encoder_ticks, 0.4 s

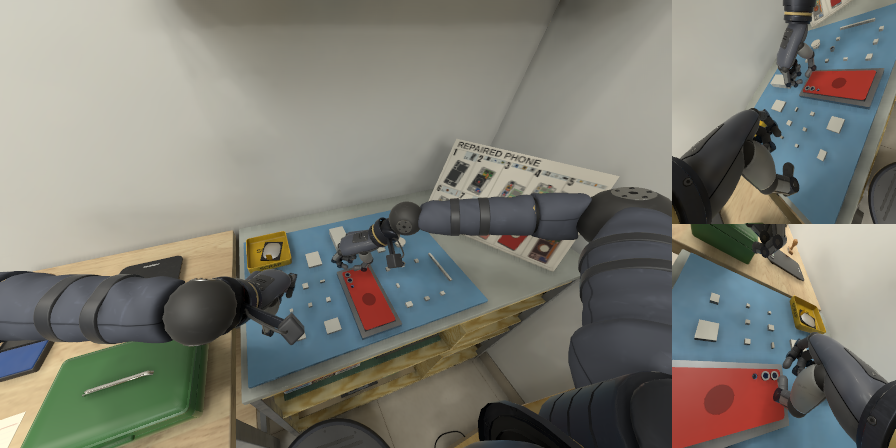R joints 91 57 -110 112 92 -34 -14, 479 -149 947, 1 3 -100, 43 90 3, 4, tips 17 33 107, 18 61 108, 7 44 75, -10 40 66, -21 39 59. L joints 86 36 -94 141 47 -79 78, 369 33 1014, 0 0 -100, -86 51 0, 28, tips 16 -17 107, 16 -77 107, 6 -43 74, -10 -40 66, -21 -39 60. Torso joints 741. Base. Camera 131 -20 1458, 71 -18 -68, -24 -97 0
3084,2692,794,3327,3093,1664,1893,4,17,33,107,18,61,108,7,44,75,-10,40,66,-21,39,59,3029,2461,975,3650,2583,1152,2937,28,16,-17,107,16,-77,107,6,-43,74,-10,-40,66,-21,-39,60,741,0,0,2048

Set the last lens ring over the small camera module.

3064,2724,833,3284,3244,1608,1666,8,17,30,107,17,64,108,7,44,75,-10,40,65,-21,39,59,3029,2459,975,3650,2583,1150,2938,28,16,-17,106,16,-76,107,6,-44,74,-10,-41,65,-21,-39,60,741,0,0,2048
